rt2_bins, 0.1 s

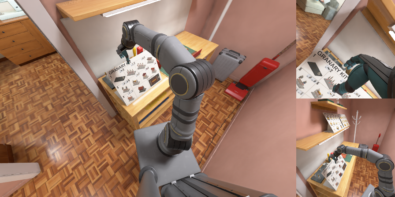R 540 143 337, 2 -1 -100, 91 42 1, 59, tips 13 3 104, 18 75 105, 4 75 105. Base. Head -15 58. Camera 6 142 714, 51 -14 -85, -26 -97 0

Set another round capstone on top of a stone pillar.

0 128 128 128 128 128 128 67 128 128 128 128 128 128 128 128 128 137 107 134 128 128
